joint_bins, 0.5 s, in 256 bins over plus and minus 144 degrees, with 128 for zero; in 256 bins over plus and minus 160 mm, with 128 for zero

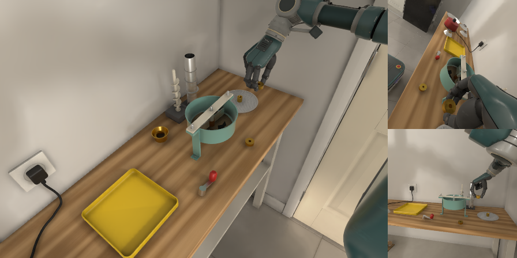R joints 25 60 -26 78 99 -82 -85, 473 -360 171, 1 0 -100, 12 99 0, 21, tips 14 28 124, 24 65 125, 6 64 125, -10 43 56, -22 42 51. Torso joints 900. Base. Camera 122 220 640, 53 -46 -71, -69 -73 -4

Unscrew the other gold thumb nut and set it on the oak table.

104 134 136 135 129 159 150 17 128 128 128 128 128 128 128 128 128 128 128 128 128 128 128 127 128 128 128
